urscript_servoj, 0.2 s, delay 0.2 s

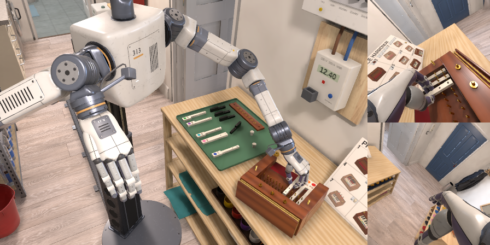R joints 116 95 -83 132 -101 94 -127, 390 -410 577, 0 0 -100, 94 -34 0, 96, tips 15 -12 123, 21 106 124, 4 106 125, -13 107 122, -28 104 102. L joints 57 32 -91 61 41 -27 49, 667 214 115, 4 -4 -100, -99 16 -4, 7, tips 15 -36 124, 23 -58 126, 7 -58 125, -10 -43 56, -22 -42 51. Torso joints 912. Base. Camera 741 -711 1056, -43 66 -61, 84 55 0
servoj([2.0197, 1.6582, -1.4553, 2.3032, -1.7586, 1.6476, -2.2158]) # right
rq_move(0) # right
set_thumb([0.015, -0.012, 0.123]) # right
set_index([0.021, 0.106, 0.124]) # right
set_middle([0.004, 0.106, 0.125]) # right
set_ring([-0.013, 0.107, 0.122]) # right
set_little([-0.028, 0.104, 0.102]) # right
servoj([0.9866, 0.5620, -1.5825, 1.0621, 0.7186, -0.4633, 0.8508]) # left
rq_move(235) # left
set_thumb([0.015, -0.036, 0.124]) # left
set_index([0.023, -0.058, 0.126]) # left
set_middle([0.007, -0.058, 0.125]) # left
set_ring([-0.010, -0.043, 0.056]) # left
set_little([-0.022, -0.042, 0.051]) # left
set_torso([0.912])
set_base([0.000, 0.000, 0.0000])

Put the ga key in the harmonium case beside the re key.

servoj([0.9962, 0.5456, -1.6139, 1.0188, 0.7912, -0.4139, 0.7721]) # left
rq_move(255) # left
set_thumb([0.017, -0.053, 0.118]) # left
set_index([0.022, -0.049, 0.122]) # left
set_middle([0.006, -0.051, 0.122]) # left
set_ring([-0.011, -0.042, 0.057]) # left
set_base([0.000, 0.000, 0.0001])
